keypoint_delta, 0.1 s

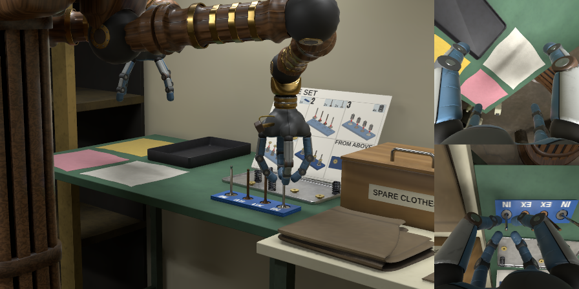R 176 440 1772, 0 100 -1, -6 1 100, 35, tips 0 -28 179, 27 0 178, 0 27 179, -27 0 179. L -228 283 2237, 0 100 0, 75 0 -66, 195, tips 0 110 179, 110 0 179, 0 -110 179, -110 0 179. Base. Camera 1377, 0 20 98, 100 0 0

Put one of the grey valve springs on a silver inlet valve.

R503476503500501496500501505t500499500i501500500m500501500r499500500 L500500500 B500500500
